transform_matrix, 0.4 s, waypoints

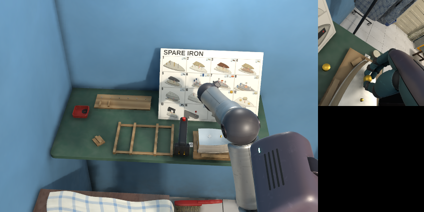R 392 -275 921, 1 -1 -100, -76 -64 0, 10, tips 15 33 124, 24 58 126, 6 58 125, -10 43 56, -22 42 51. Base. Camera -202 623 2014, 56 -49 -67, -66 -75 0
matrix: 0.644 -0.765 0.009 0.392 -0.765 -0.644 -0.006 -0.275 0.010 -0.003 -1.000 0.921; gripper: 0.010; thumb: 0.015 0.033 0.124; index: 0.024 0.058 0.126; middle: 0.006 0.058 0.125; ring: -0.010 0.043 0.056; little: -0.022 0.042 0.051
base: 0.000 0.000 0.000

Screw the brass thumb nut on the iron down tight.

matrix: -0.075 -0.997 0.004 0.392 -0.997 0.075 0.002 -0.276 -0.003 -0.004 -1.000 0.921; gripper: 0.000; thumb: 0.015 0.034 0.124; index: 0.024 0.058 0.127; middle: 0.006 0.057 0.125; ring: -0.011 0.042 0.056; little: -0.021 0.041 0.051
